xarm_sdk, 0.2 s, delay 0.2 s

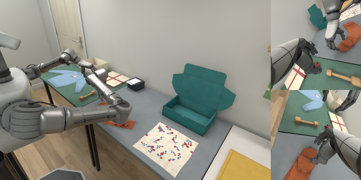R 535 156 70, -7 -17 -98, 35 92 -18, 59, tips 12 13 134, 25 89 135, 7 89 135, -11 89 131. L 543 324 172, 14 -11 -98, -78 60 -18, 56, tips 13 -14 134, 24 -86 135, 7 -87 135, -11 -87 132. Base. Camera 131 -784 724, 53 68 -51, 79 -61 1
right.set_servo_cartesian([535.5, 155.7, 69.6, -169.6, -0.2, 159.1])
right.set_gripper_position(488)
right.move_thumb(12.4, 13.0, 134.4)
right.move_index(25.0, 88.6, 135.3)
right.move_middle(6.9, 88.8, 135.5)
right.move_ring(-11.4, 89.4, 130.9)
left.set_servo_cartesian([542.9, 324.5, 172.5, -169.9, 0.0, -127.4])
left.set_gripper_position(460)
left.move_thumb(12.7, -14.5, 133.7)
left.move_index(24.4, -86.4, 135.2)
left.move_middle(6.8, -87.2, 135.0)
left.move_ring(-10.9, -86.9, 131.6)
base.move(0.0, 0.0, 0.0)

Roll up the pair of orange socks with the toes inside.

right.set_servo_cartesian([540.8, 168.8, 65.9, -172.0, 0.0, 159.1])
right.set_gripper_position(505)
right.move_thumb(12.0, 12.2, 134.4)
right.move_index(24.9, 89.2, 135.3)
right.move_middle(6.8, 89.5, 135.5)
right.move_ring(-11.4, 90.0, 130.9)
left.set_servo_cartesian([542.8, 324.2, 172.6, -169.9, 0.0, -127.4])
left.set_gripper_position(459)
left.move_thumb(13.1, -14.5, 133.8)
left.move_index(24.6, -86.9, 135.0)
left.move_middle(6.3, -87.7, 134.7)
left.move_ring(-11.3, -87.8, 132.1)
base.move(-0.1, -0.1, 0.0)
